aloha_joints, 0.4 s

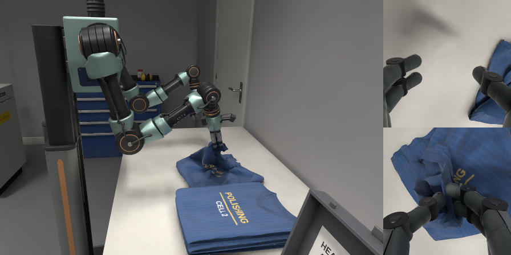R joints 8 -4 116 12 -106 113, 492 -159 162, 29 27 -92, -25 -90 -34, 0, tips 0 -9 146, 12 6 148, -12 12 145. L joints 19 3 105 13 -115 124, 518 216 168, 15 -15 -98, 46 -86 20, 60, tips 0 39 146, 12 -38 147, -12 -38 146. Torso joints 791. Base. Camera 142 -1140 559, 23 92 -31, 97 -23 2
[0.327, 0.052, 1.836, 0.223, -2.000, 2.162, 0.47, 0.000, 0.039, 0.146, 0.012, -0.038, 0.147, -0.012, -0.038, 0.146, 0.138, -0.077, 2.024, 0.205, -1.854, 1.969, 0.00, 0.000, -0.009, 0.146, 0.012, 0.006, 0.148, -0.012, 0.012, 0.145, 0.791, 0.000, 0.000, 0.000]

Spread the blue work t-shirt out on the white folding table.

[0.326, 0.055, 1.836, 0.228, -1.998, 2.164, 0.47, 0.000, 0.039, 0.146, 0.012, -0.038, 0.147, -0.012, -0.038, 0.147, 0.138, -0.081, 2.024, 0.200, -1.855, 1.967, 0.00, 0.000, 0.021, 0.128, 0.012, -0.021, 0.134, -0.012, -0.007, 0.137, 0.791, 0.000, 0.000, -0.100]
